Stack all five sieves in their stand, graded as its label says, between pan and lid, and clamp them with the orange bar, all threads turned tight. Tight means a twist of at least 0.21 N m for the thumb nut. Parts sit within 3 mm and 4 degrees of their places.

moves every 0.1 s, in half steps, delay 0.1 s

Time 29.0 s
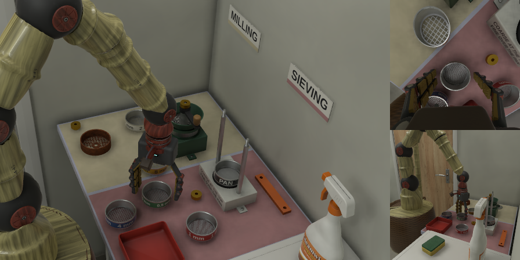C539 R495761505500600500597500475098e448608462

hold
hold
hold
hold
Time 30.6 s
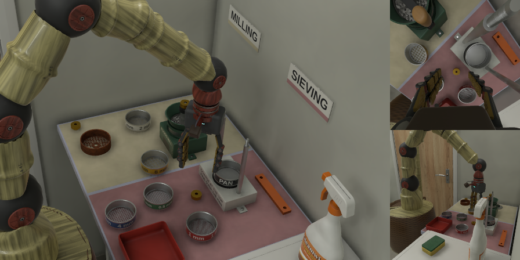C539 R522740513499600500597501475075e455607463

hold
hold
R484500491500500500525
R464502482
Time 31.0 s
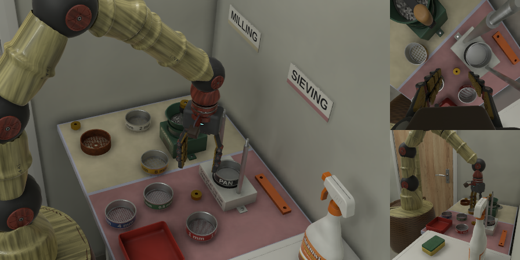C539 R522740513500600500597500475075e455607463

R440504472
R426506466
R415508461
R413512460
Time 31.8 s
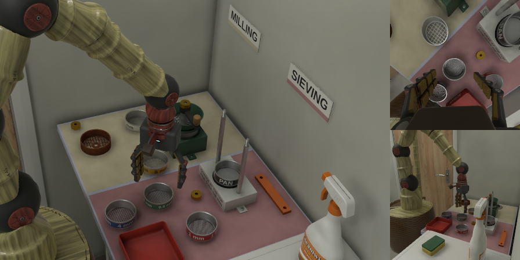C539 R496748503501600500597499475100e440603454

R499510502
hold
hold
hold
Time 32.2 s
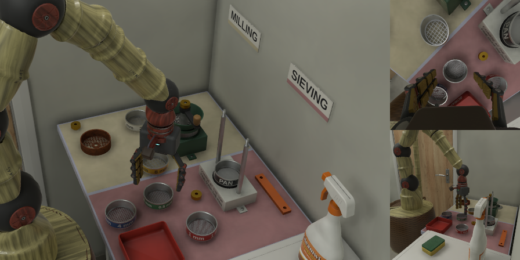C539 R496750503500600500597500475100e442604456

R501516498
R499534497
R499544497
R498540499500500500475
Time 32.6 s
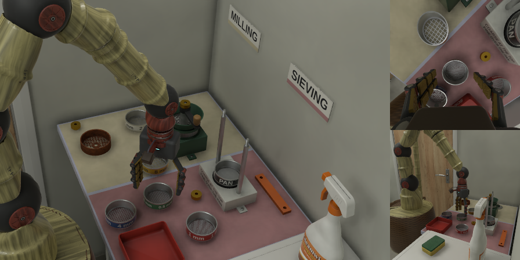C539 R496755503500600500597500475100e444606458

R499532497
R499520497
hold
R499500497
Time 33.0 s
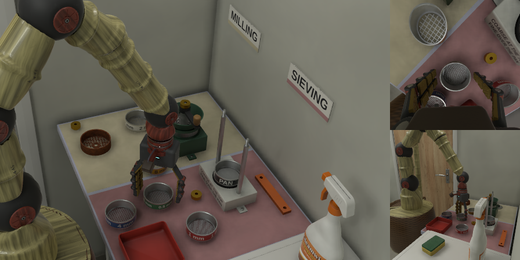C539 R496762503500600500597500475099e449608462

hold
hold
hold
hold
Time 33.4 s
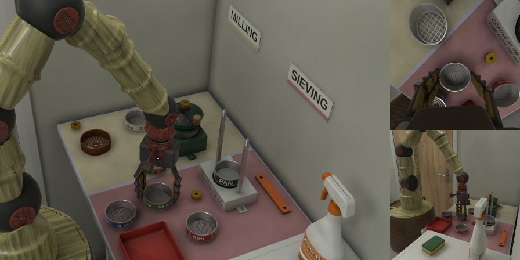C539 R496762503500600500597500475079e449608462

R499480497
R501460498
R514440502
R532434507
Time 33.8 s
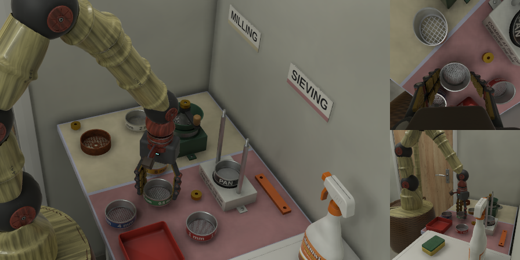C539 R497757503500600500597500475079e447607460

R559436519
R582446527
R594456530
R596462531
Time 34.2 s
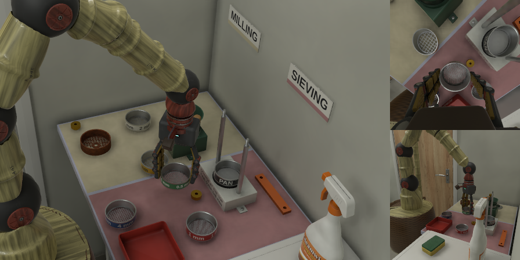C539 R510745508499600500597501475079e448605459

R596464531
R597466529
R597468529
R590474528
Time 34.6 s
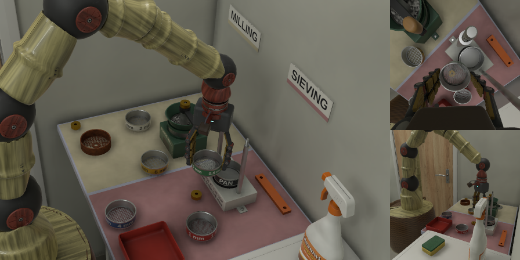C539 R530738515499600500597501475079e458609464

R567498520
R543520512
R518528503
R504522500
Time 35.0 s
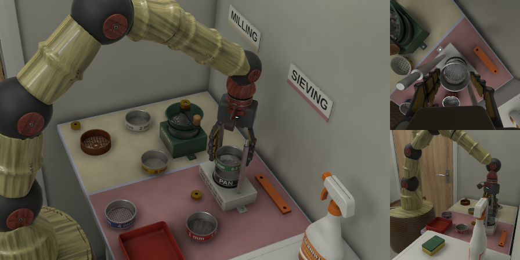C539 R543740519499600499597500475079e469614469

R497512497
hold
hold
hold
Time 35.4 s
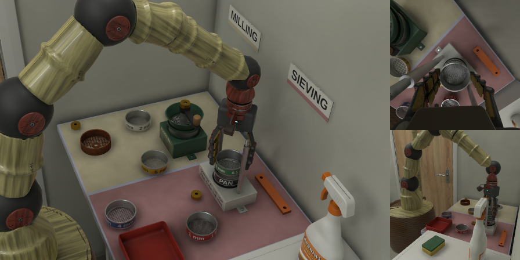C539 R543742519500600500597500475079e470615470

R500504500
R500510500
R498512499
R499508497502500501517
R497506497
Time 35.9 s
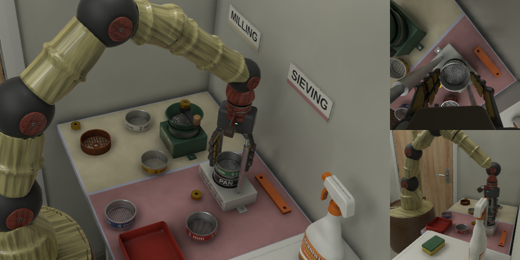C539 R544744520500600500597500475079e471616471

R499504497
hold
R499500497
hold
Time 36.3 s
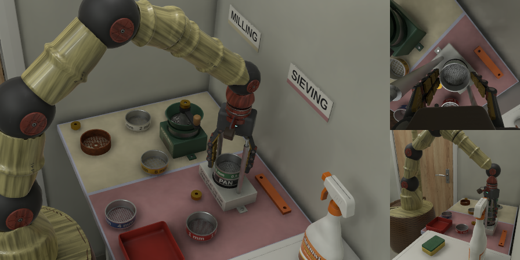C539 R544746520500600500597501475089e472616471

hold
hold
hold
R501478498
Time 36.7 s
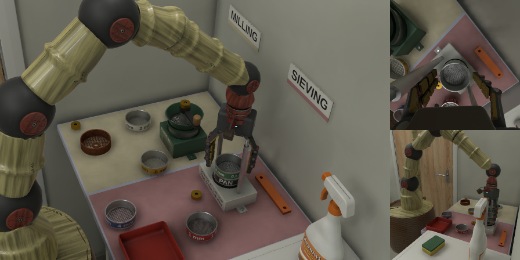C539 R543746520500600500597500475096e471616471

R499456497
R499430497
R499414497
R497396497
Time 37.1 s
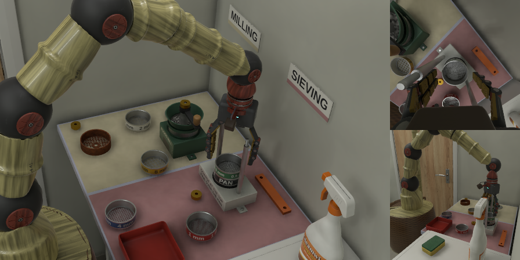C539 R543736520500600500597500475096e469614469

R493388497500500500504
R480386496
R462400492
R435454483
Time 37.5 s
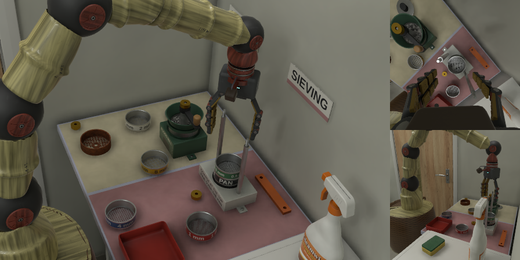C539 R541714519500600501597500475096e460607464

R419512470
R430552446
R452562425
R474564408
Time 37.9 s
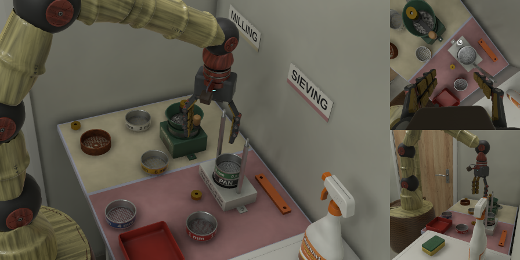C539 R526717511501600501597500475100e449603457

R488560401
R496558398
R500558400
R502564409
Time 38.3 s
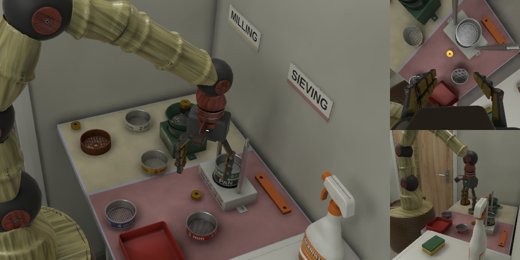C539 R524730491500600501597501475100e446602451

R502568425
R505568454
R505560483
R504544502498498499500
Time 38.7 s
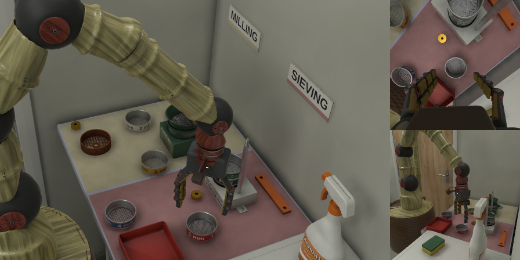C539 R525745478499600501597501475100e451605450

R501526507
R498510504
hold
hold
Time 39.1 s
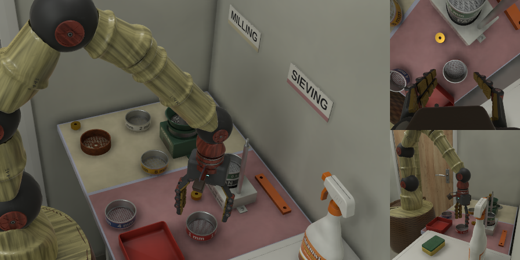C539 R526750479500600500597500476100e456607452

hold
R501516498
R501534498
R499546497
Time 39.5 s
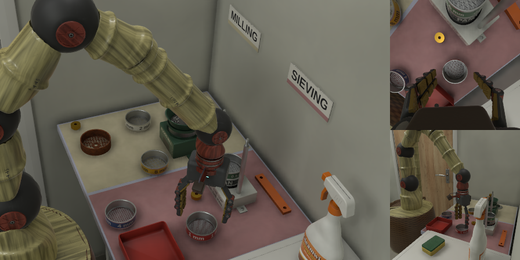C539 R526753479500600500597500475100e457608452

R499542497500502500475
R498530499
R498518499
R498508499
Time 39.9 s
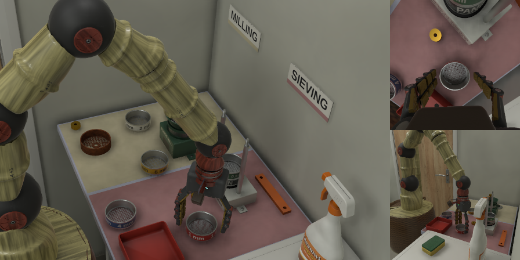C539 R526761479499600500597501475100e463611454

hold
hold
hold
hold
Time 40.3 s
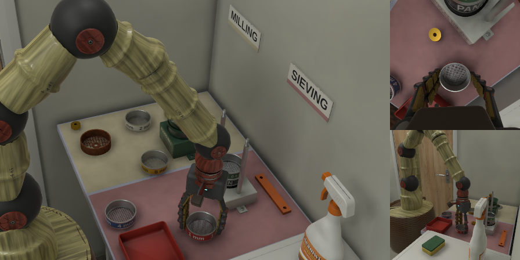C539 R526762479500600500597501475079e463612454

hold
R499478497
R498458499
R499436502
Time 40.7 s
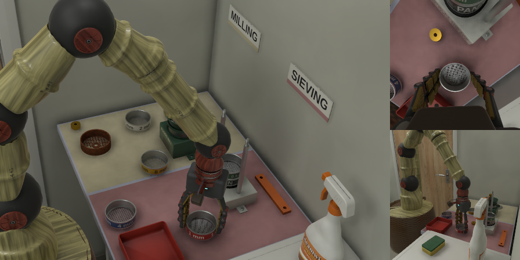C539 R526759479500600500597500475079e463611454

R497422507
R499408522
R499404537
R501408553
